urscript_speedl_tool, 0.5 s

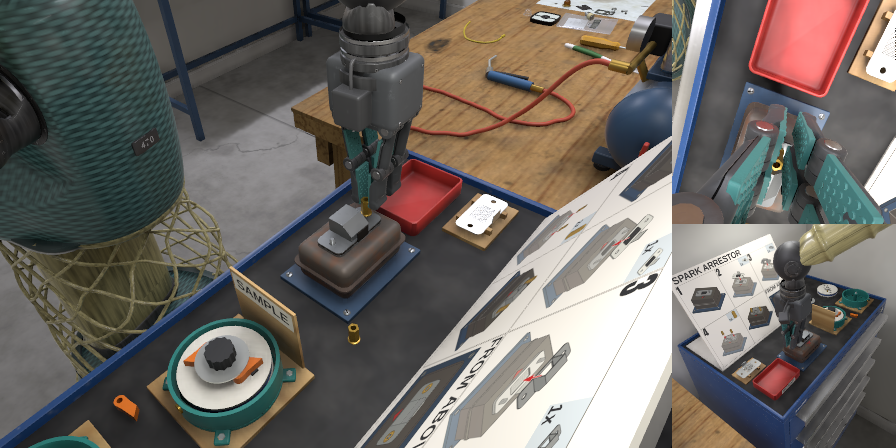R 27 345 450, 1 100 -1, 79 -2 -61, 9. Camera 438, -4 67 74, 100 5 0

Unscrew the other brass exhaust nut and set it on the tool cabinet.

speedl(in_tool([-0.003, -0.010, 0.000, 0.00, -0.01, -0.44]), a=5)
rq_move(254)
